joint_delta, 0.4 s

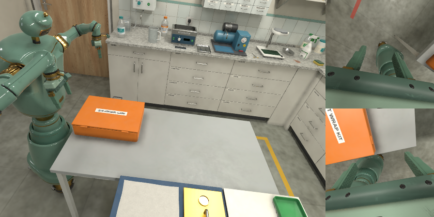R joints 124 75 -78 136 -116 130 18, 347 -294 305, 20 1 -98, -1 -100 -1, 109. L joints 141 95 -106 137 154 -137 -64, 316 388 241, 8 3 -100, 34 -94 0, 61. Torso joints 273. Base. Camera 819 -1093 941, 2 79 -62, 99 6 11

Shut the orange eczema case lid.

R509524493494487519459500 L500500500500500499501500 B500500500
